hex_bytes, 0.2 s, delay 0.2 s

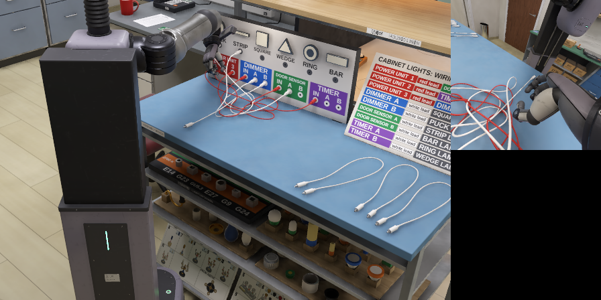R -10 820 1883, 44 86 -27, -52 0 -85, 12, tips 14 22 91, 14 57 92, 5 36 62, -9 34 55. Base. Camera 1796, 1 52 85, 100 -1 0

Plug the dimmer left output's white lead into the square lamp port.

81F8D688268C7FCA57DA3800800800800800800800800800800800800800800800
